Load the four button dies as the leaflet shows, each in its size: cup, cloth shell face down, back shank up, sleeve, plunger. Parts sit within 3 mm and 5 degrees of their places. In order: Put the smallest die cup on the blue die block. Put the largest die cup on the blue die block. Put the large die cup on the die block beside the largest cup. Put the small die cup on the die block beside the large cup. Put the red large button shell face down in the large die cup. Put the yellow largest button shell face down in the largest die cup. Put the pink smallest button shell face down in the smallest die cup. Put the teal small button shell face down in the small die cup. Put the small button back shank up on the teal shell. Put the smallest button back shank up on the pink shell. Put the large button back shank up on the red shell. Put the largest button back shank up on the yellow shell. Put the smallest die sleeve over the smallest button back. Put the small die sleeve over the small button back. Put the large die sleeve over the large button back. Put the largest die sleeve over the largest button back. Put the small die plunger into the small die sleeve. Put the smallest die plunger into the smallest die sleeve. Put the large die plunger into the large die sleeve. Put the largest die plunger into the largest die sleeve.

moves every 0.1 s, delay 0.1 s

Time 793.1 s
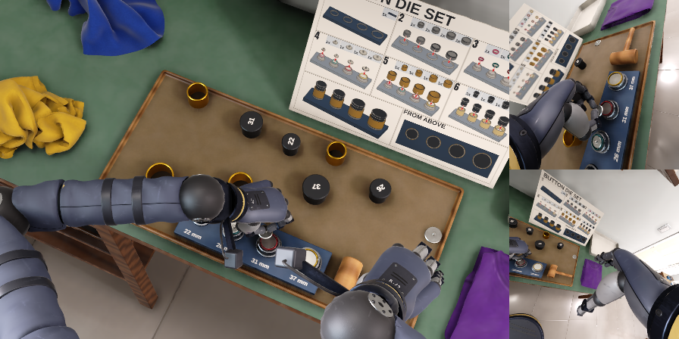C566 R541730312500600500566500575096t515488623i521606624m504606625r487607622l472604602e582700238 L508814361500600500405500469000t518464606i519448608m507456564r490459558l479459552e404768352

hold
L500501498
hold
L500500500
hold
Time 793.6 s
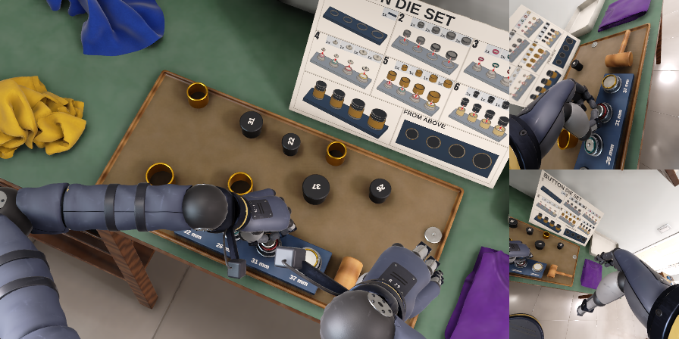C566 R541730312500600500566500575096t515488623i521606624m504606625r487607622l472604602e582700238 L508815359500600499405500469000t518464606i519448608m507456564r490459558l479459552e405769352

L501502501
L501504501
L500506500501500500500
L500506500
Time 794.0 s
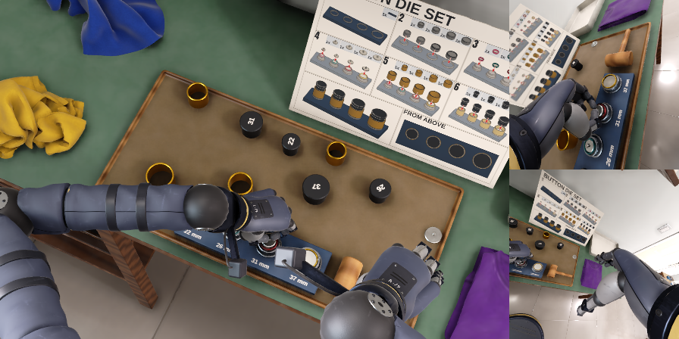C566 R541730312500600500566500575096t515488623i521606624m504606625r487607622l472604602e582700238 L509816359500600500405500469000t518464606i519448608m507456564r490459558l479459552e405770352

hold
L500501500
hold
hold
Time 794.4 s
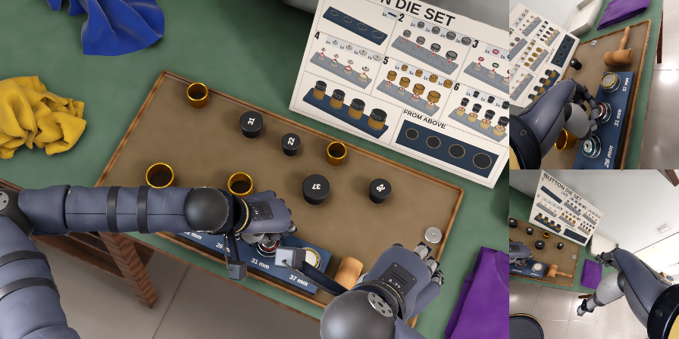C566 R541730312500600500566500575096t515488623i521606624m504606625r487607622l472604602e582700238 L509818359500600500405500469000t518464606i519448608m507456564r490459558l479459552e405770352

L500499500t500497499i500503499r500499500
Lt500499500i500501500
L500498500t500501500i500499500r500501500
L501496500t500502500i500497500r500501500
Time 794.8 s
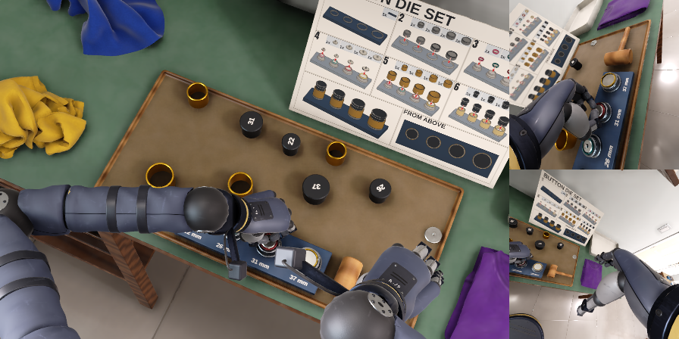C566 R541730312500600500566500575096t515488623i521606624m504606625r487607622l472604602e582700238 L509817359500600500405500469000t518464606i519448608m507456564r490458558l479459552e405770352

L506494500t500504500i500496500
L513493501t500506501i499491500m500501504r500500502l500501502
L527494502t500503500m500500506e527506510
L541496503m500501507r500499504l500501505
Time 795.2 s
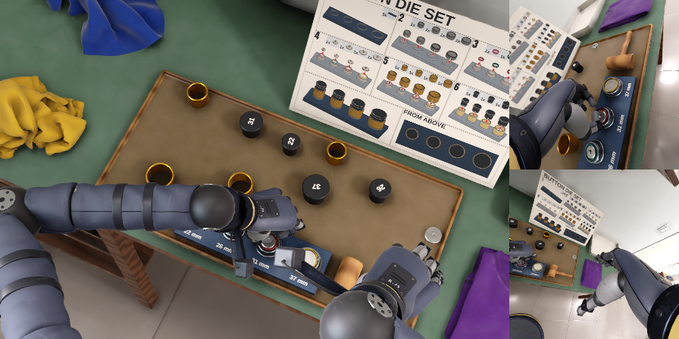C566 R541730312500600500566500575096t515488623i521606624m504606625r487607622l472604602e582700238 L512815360500600500405500469005t518469607i519441608m507456567r490459559l478460553e408771353

L549498504m500500505r500500504
L551499504m500500504r500500504
L551500504l500500502
L551500503r500500502
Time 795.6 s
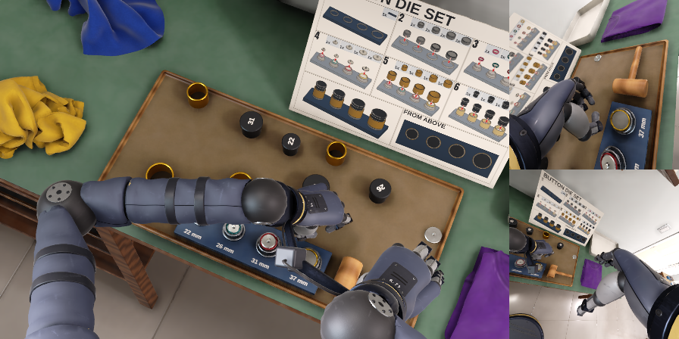C566 R541730312500600500566500575096t515488623i521606624m504606625r487607622l472604602e581700238 L536814361499600500405499469007t518469606i518438608m507456574r490459564l478460558e434777358

L552500503
L552500504l501500501
L552502504r500501501
L551504504
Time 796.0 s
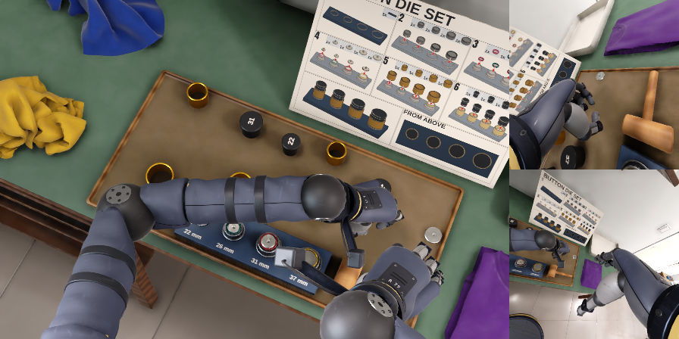C566 R541730312500600500566500575096t515488623i521606624m504606625r487607622l472604602e581700238 L556814362499600500405499469007t518469606i518438608m507456574r490459565l478460559e451778357

L551507504e549495487
L549509504l500501500e548494484
L541513504e541497483
L531517503
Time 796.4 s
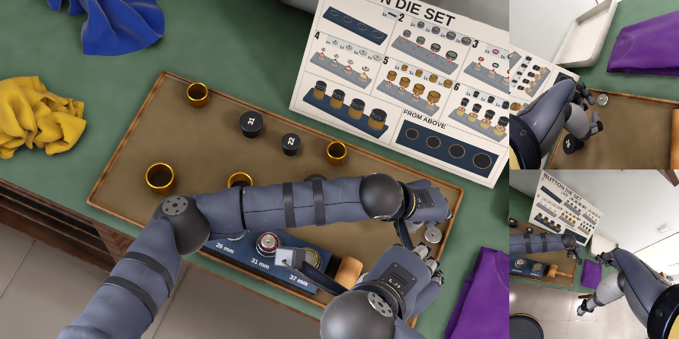C566 R541730312500600500566500575096t515488623i521606624m504606625r487607622l472604602e582700238 L579819364499600500405499469007t518469606i518438608m507456574r490460566l479461559e477776349

L518516502
L507511501
L501506501
hold
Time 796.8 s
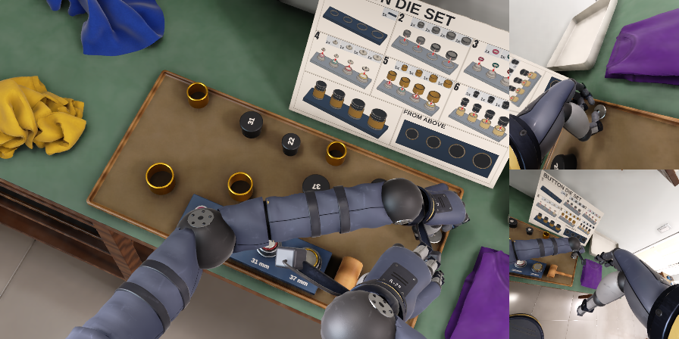C566 R541730312500600500566500575096t515488623i521606624m504606625r487607622l472604602e581700238 L584823364499600500405499469007t518469606i518438608m507456574r490460566l479461559e482776346

hold
hold
L499505501t500495500i500505500
L499509501
Li500505500
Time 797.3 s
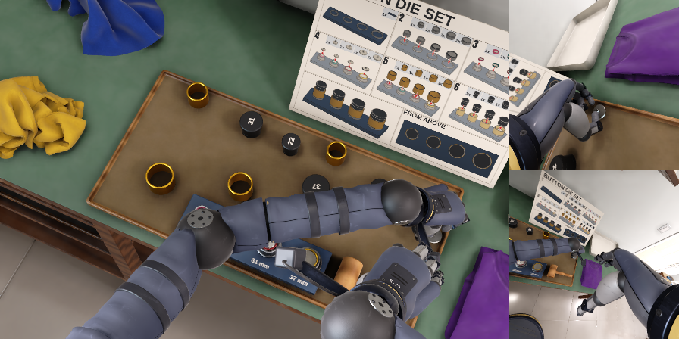C566 R541730312500600500566500575096t515488623i521606624m504606625r487607622l472604602e581700238 L584825364500600500405500469003t518467606i518440608m507456574r490460566l479461559e482778345

Lt500498500i501505500
Li501505500
Lt500499500i501505499
L500500500t500497500
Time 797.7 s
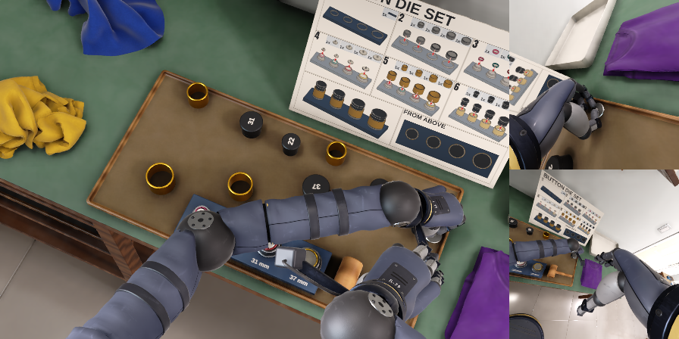C566 R541730312500600500566500575096t515488623i521606624m504606625r487607622l472604602e581700238 L584826364500600500405500469000t518464607i519446608m507456574r490460566l479461559e482778345

Lt500501499i500501499
L500500500t500499498i500503498m500500499r500500499l500499499
L499497500t500497498i500504498m500500497r500500497l501500497
L498491499l501500497
L491484498m500500497r500500497l501500497
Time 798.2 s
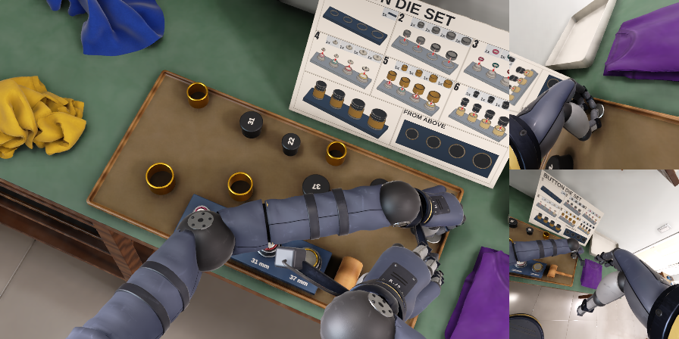C566 R541730312500600500566500575096t515488623i521606624m504606625r487607622l472604602e582700238 L584826364500600500405500469000t517464606i519448608m507456573r490460565l479461558e482778345

L482480496m500500497r500500497l500500498
L468479493m500500497l500499498
L456482489m500500497r500499498
L450487488t501496498m500500497r500499498l500499498e450500518
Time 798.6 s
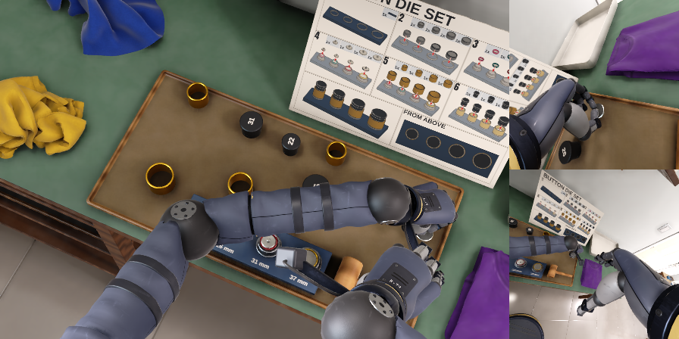C566 R541730312500600500566500575096t515488623i521606624m504606625r487607622l472604602e582700238 L574817362500600501405500469000t517464606i519448608m507456569r490460561l479460555e468777352

L448491488t501495498i501504498
L448496487m500499498r500499498
L448498487l500499499
L447499487
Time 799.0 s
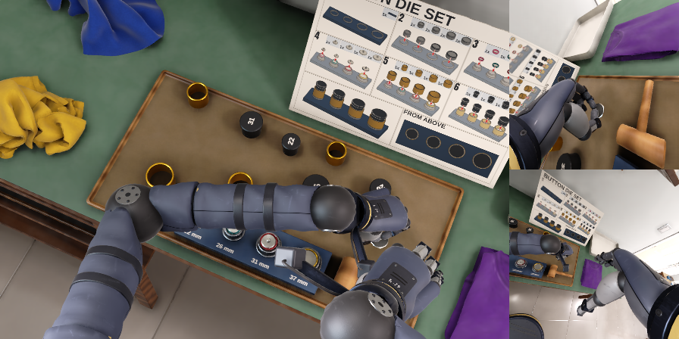C566 R541730312500600500566500575096t515488623i521606624m504606625r487607622l472604602e582700238 L554814358501600501405501468000t518464606i519448608m507456566r490459559l479460553e452778357

L448500488m500500499r499499499
L454502489
L462504490
L475505493
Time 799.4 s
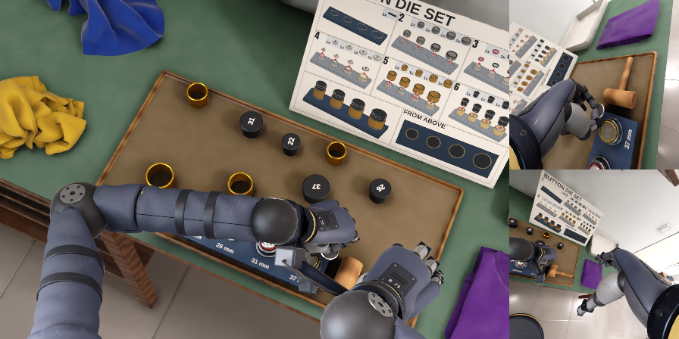C566 R541730312500600500566500575096t515488623i521606624m504606625r487607622l472604602e582700238 L533813353501600501405501468000t518464607i519448608m507455565r490458558l478459552e431777357

L486505497
L494503499
hold
hold
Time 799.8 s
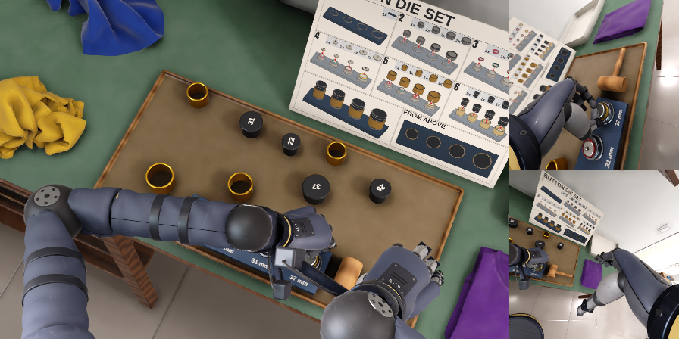C566 R541730312500600500566500575096t515488623i521606624m504606625r487607622l472604602e582700238 L525815351500600500405500469000t518464607i519448608m507455564r490458558l478459552e423777356

L501503500
L501505500
L500506500
L500506500
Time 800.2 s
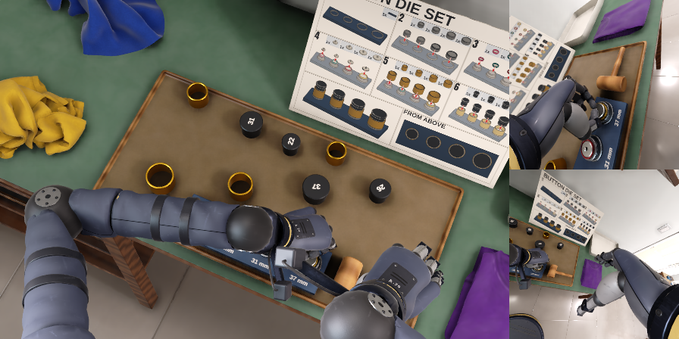C566 R541730312500600500566500575096t515488623i521606624m504606625r487607622l472604602e582700238 L525817351500600500405500469000t518464607i519448608m507455564r490458558l478459552e423777356

L500504500500499500500
hold
hold
L500500499t500497498i500503498
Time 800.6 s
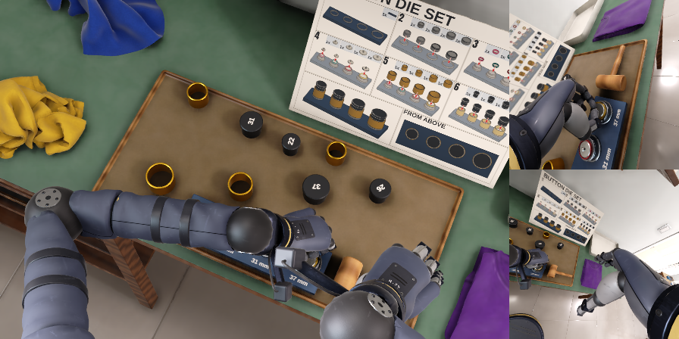C566 R541730312500600500566500575096t515488623i521606624m504606625r487607622l472604602e581700238 L525818351500600500405500468000t518464607i519448608m507455564r490458558l478459552e423778356

L500499499t500499499i500501499
L500498500t500501500i500499500
L500496500t500502500i500498500
L500492500t500504501i500496500
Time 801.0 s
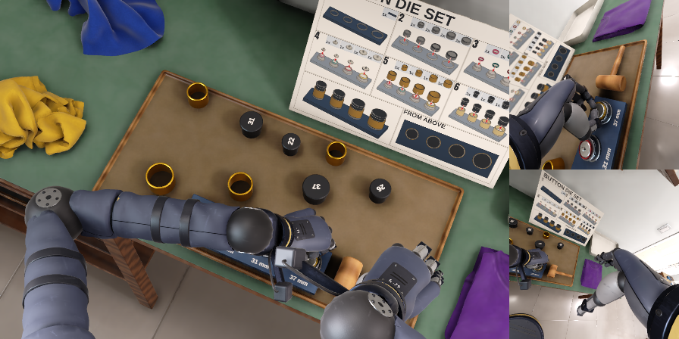C566 R541730312500600500566500575096t515488623i521606624m504606625r487607622l472604602e581700238 L525817351500600500405500468000t517464606i519447608m507455564r490458558l478459552e423778356

L500487501t500506500i499491500m500501504r500501502l500500502
L501481503t500503500i499492500m500500506r501503503e502490504
L501477504m499501507r500501506l501502504e503487505
L501482505m499500505l500501503
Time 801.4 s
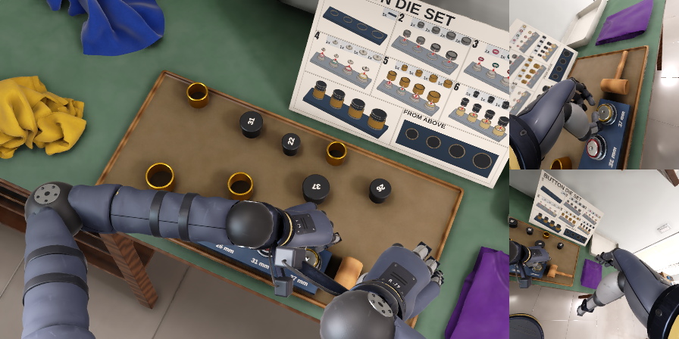C566 R541730312500600500566500575096t515488623i521606624m504606625r487607622l472604602e581700238 L526811352500600500405500468007t517469607i518439608m507456569r490460560l478459554e424775357

L502490505m500500504l500500503
L501495504m500500502r500500502l500500502
Lr500500502
L500500500
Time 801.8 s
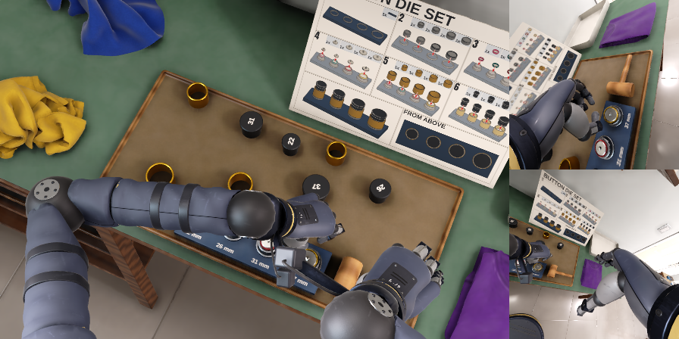C566 R541730312500600500566500575096t515488623i521606624m504606625r487607622l472604602e581700238 L526807353500600500405500468007t517469607i518438608m506456574r490460565l478460558e425772358

Lr500500501l501500501
hold
Lt500503504i499497505m500500505
Lt500514514i498483515m499496521
Lt500528517i500469516m498475542l500501500
Lt499536511i506465509m499452544
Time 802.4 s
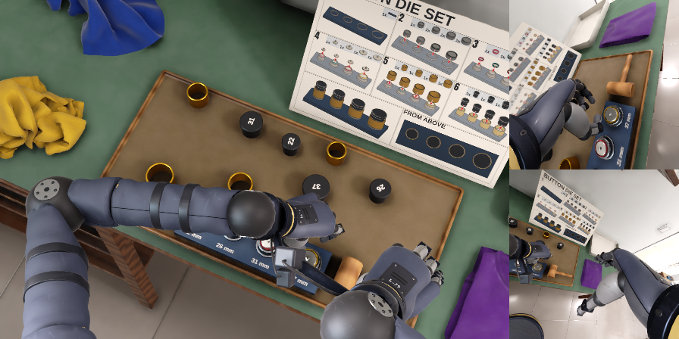C566 R541730312500600500566500575096t515488623i521606624m504606625r487607622l472604602e581700238 L526807353500600500405500468022t518477617i516426620m506456589r490460566l479460559e425773358

Lt499526504i504478502m501443527l500501501
Lt498515499i505489499m502467508
Lt498507499i503496499m502482500
hold
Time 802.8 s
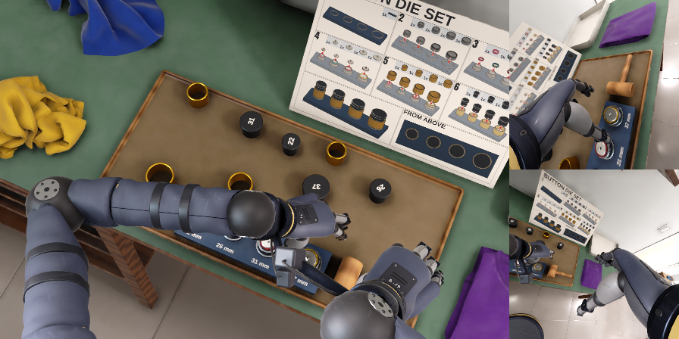C566 R541730312500600500566500575096t515488623i521606624m504606625r487607622l472604602e581700238 L526807353500600500405500468096t515511623i523395625m506399625r490460566l479461560e425773358

Lm500495500
L501500501t500489502i500507501m500508500
L502500506i500512501m500512500
L504500514t500486501i500510500m500511500
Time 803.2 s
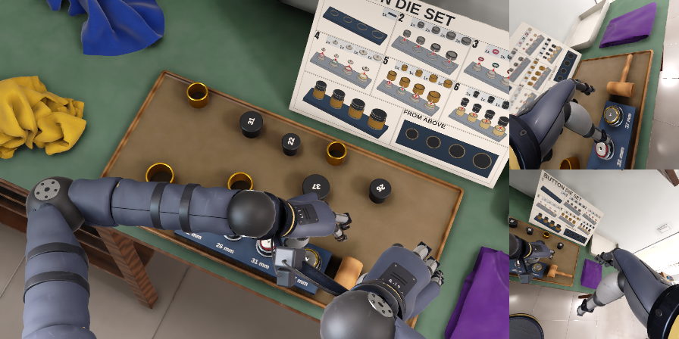C566 R541730312500600500566500575096t515488623i521606624m504606625r487607622l472604602e581700238 L527807354500600500405500468086t515504625i523403627m507402626r490460566l479461560e425773358

L506500524t500490500m500512500
L509499532t500491499i500507499m500512500
L511499539t500491500i500510500m500512500
L512500542t500491500i500511500m500505500
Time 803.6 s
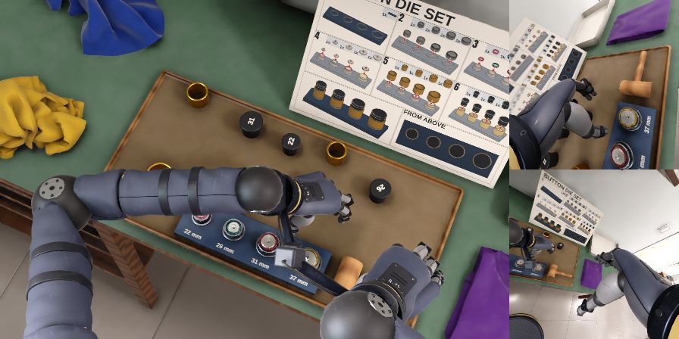C566 R541730312500600500566500575096t515488623i521606624m504606625r487607622l472604602e581700238 L530807368500600500405500468061t515492624i523414626m506417626r490460566l479461560e428772359

L512501542t500496500i500504500m500505500
L512500542t500498500i500504500
L512501542t500501500i500501500m500501500
L512503541t500496499i500504499m500502499r500500499l500500499
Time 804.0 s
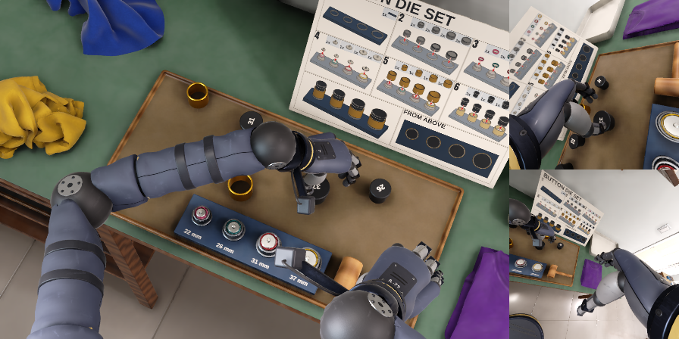C566 R541730312500600500566500575096t515488623i521606624m504606625r487607622l472604602e581700238 L535807384500600500405499468051t515487625i523420626m506421626r490460566l479461560e434772360

L511505540t500500499i500501500m500501500r501500500l501500500
L510509536t500496500i500503500m500503500r500500499l500500499
L508512527t500500501i501500500m500499500r500500501l501500500
L505512518m500499500
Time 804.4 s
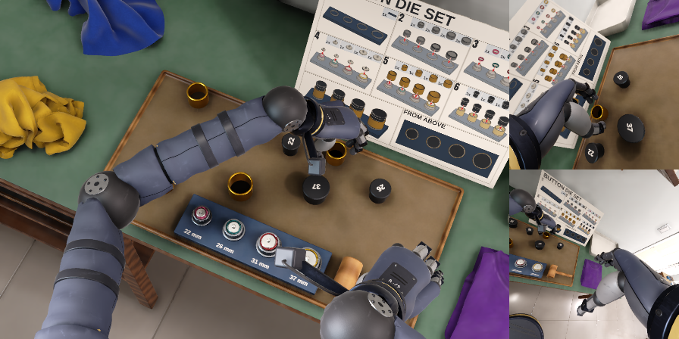C566 R541730312500600500566500575096t515488623i521606624m504606625r487607622l472604602e581700238 L540810400500600500405499468046t515484624i523423625m506423625r490460565l479461559e445772360

L502510509t500501500i500499500l500500501
L500507503
hold
hold
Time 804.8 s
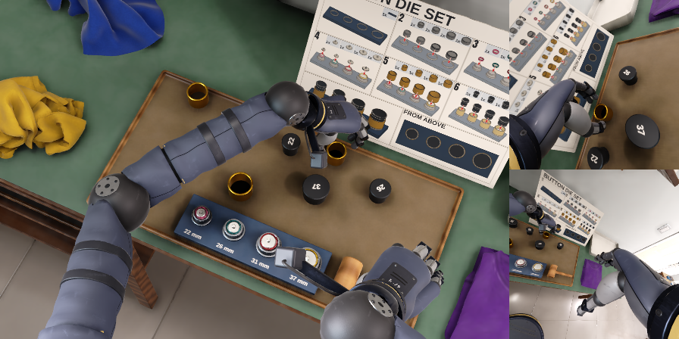C566 R541730312500600500566500575096t515488623i521606624m504606625r487607622l472604602e581700238 L541814404500600500405500468048t515485624i524422625m506422625r490460566l479461560e449773359

hold
L501507500t500497500i500502500m500503500e500500500
L501514500t500494500i500505500m500505500e500502499
L500514500m500505500
L499510500t500495500i500505500m500505500
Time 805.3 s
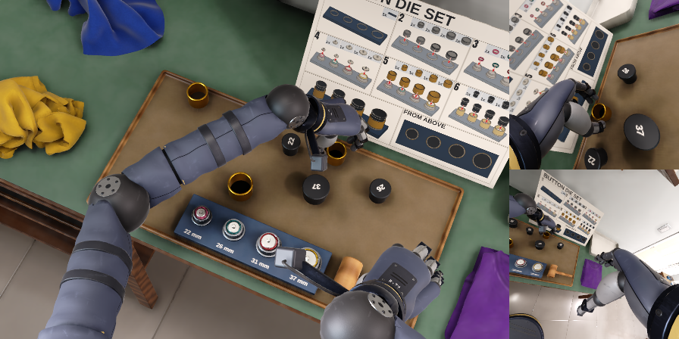C566 R541730312500600500566500575096t515488623i521606624m504606625r487607622l472604602e581700238 L541818403500600500405500468041t515481625i524425625m506425625r490460566l479461560e449774359

L500505500t500496500i500505500m500505500
Lt500496500i500505500m500505500
Lt500501500i500505500m500505500
Lt500497499i500501499m500501499
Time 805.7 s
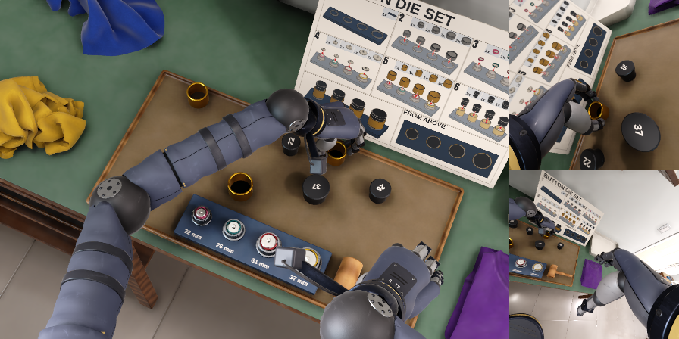C566 R541730312500600500566500575096t515488623i521606624m504606625r487607622l472604602e582700238 L541819404500600500405500468034t515480625i524431626m506431626r490460566l479461560e449774358

Lt501490498i500503499m500503498r500500498l500499498
L498495499t501484497i499504499m500505498r500500497l501500497
L496488498t501484497i499506499m500506498r500500497l501499497
L489480494i499507499m500507498r500500497l501499497
L479475489i499508498m499508498r500500497
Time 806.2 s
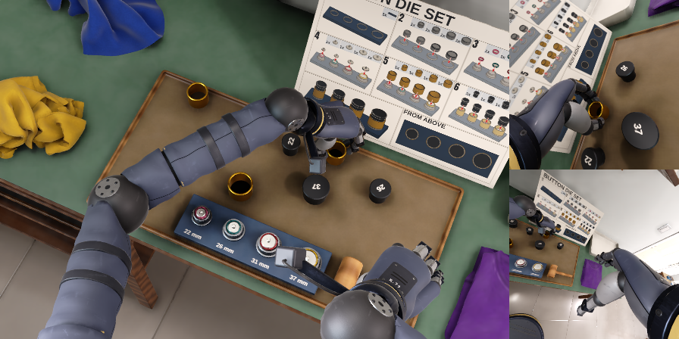C566 R541730312500600500566500575096t515488623i521606624m504606625r487607622l472604602e582700238 L540816403500600500405500468032t515477624i524430625m507430625r490460563l479460557e446773359

L467476484r500500497l500500498
L459481480499501500500r500500497l500500498
L456487478
L455491477499500500500r500499497l500499498
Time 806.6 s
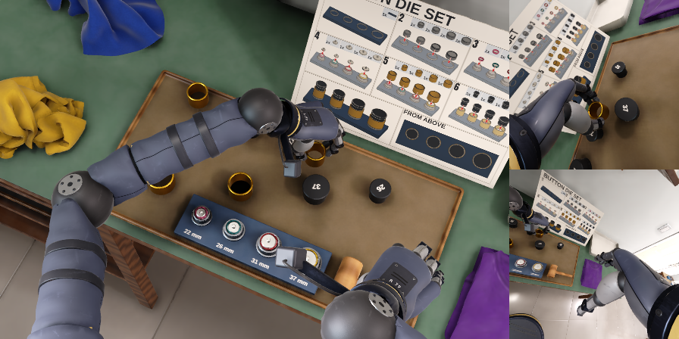C566 R541730312500600500566500575096t515488623i521606624m504606625r487607622l472604602e582700238 L528808397500600501405500468031t515477624i524431625m506431625r490460560l479460554e432771360

L454494476
L454496476e449486486
L454497476r500499498l500499498e450482483
L454499476e453480480
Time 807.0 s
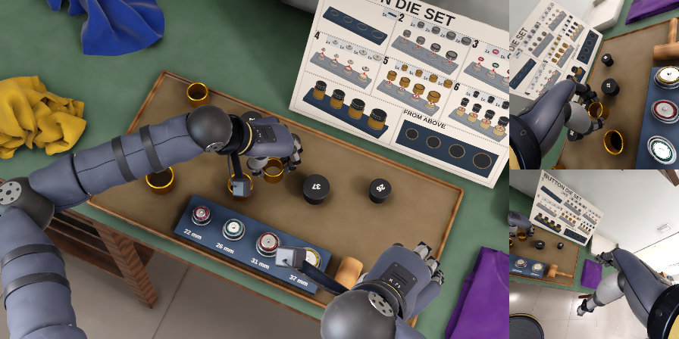C566 R541730312500600500566500575096t515488623i521606624m504606625r487607622l472604602e582700238 L508805387500600501405500468031t515477624i524431625m506431625r490459558l479459552e410767355

L454499476
L455500477r499498499
L460502480
L468503484
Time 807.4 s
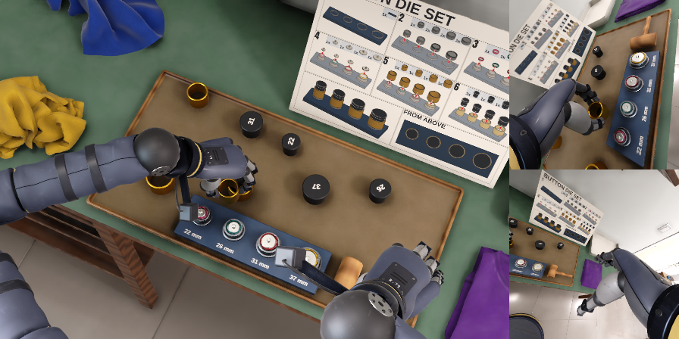C566 R541730312500600500566500575096t515488623i521606624m504606625r487607622l472604602e582700238 L488805377500600500405500468031t515477624i524431625m506431625r490458556l478458551e389757345

L479504489
L488504494
L495503497
hold
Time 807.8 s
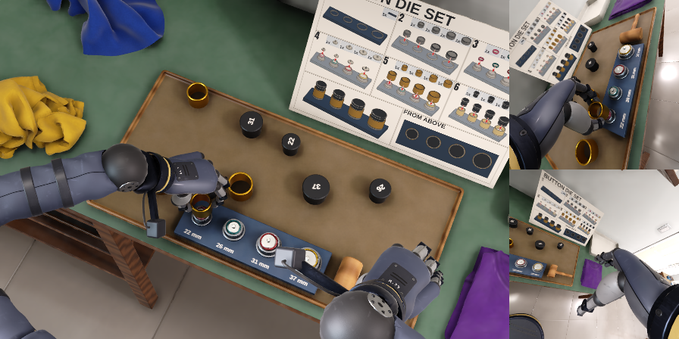C566 R541730312500600500566500575096t515488623i521606624m504606625r487607622l472604602e582700238 L478807373500600500405500468031t515477624i524431625m506431625r490457556l478458551e381749338

hold
hold
L500504500
L500510501
L500514500
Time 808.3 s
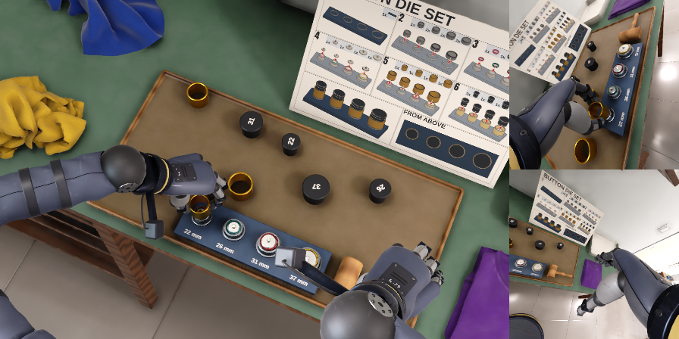C566 R541730312500600500566500575096t515488623i521606624m504606625r487607622l472604602e582700238 L478808372500600500405500468031t515477624i524431625m506431625r490457556l478458551e381749338

L500513500
L500511500
L500507499
L500503499
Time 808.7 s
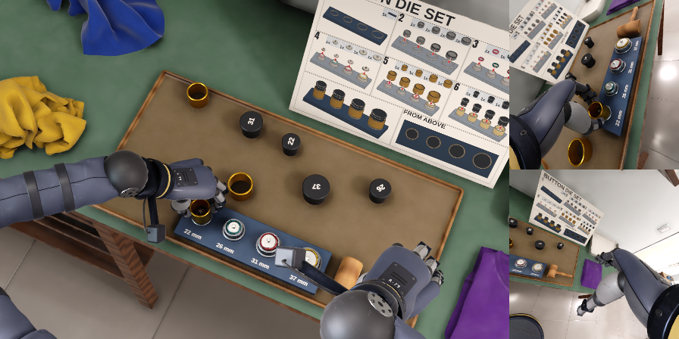C566 R541730312500600500566500575096t515488623i521606624m504606625r487607622l472604602e582700238 L478814372500600500405500468031t515477624i524431625m506431625r490457556l478458551e381750339

hold
L500500500
hold
Lt500489498i499505499m501505498
Lt500496500i500502500m500502500
